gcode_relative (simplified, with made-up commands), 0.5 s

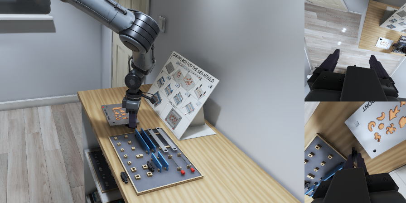R 384 -174 35, 0 0 -100, 50 87 0, 15. L 440 374 555, 0 0 -100, 0 -100 0, 94. Base. Camera -6 -1152 665, 39 81 -44, 91 -40 8

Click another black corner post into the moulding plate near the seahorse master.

T1 G91 G1 X-0.3 Y0.2 Z-11.1 A-0.4 B0.2 C0.0 S0.0
